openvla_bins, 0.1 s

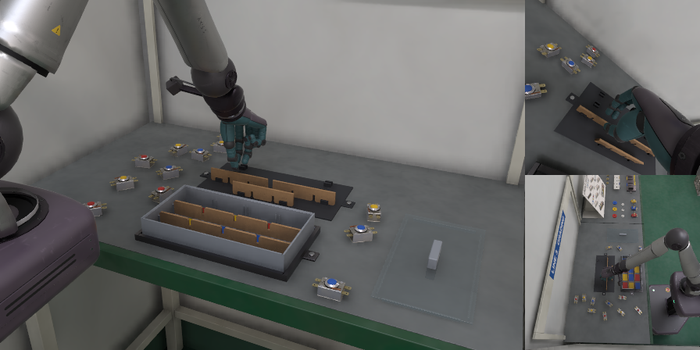R -50 -31 1079, 0 90 43, 41 -39 82, 14, tips 15 32 125, 24 61 126, 6 62 126, -10 40 66, -21 39 59. Camera 501, 0 -90 -43

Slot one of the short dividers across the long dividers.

128 128 128 128 128 128 38 128 128 128 128 128 128 128 128 128 128 128 128 128 128 128
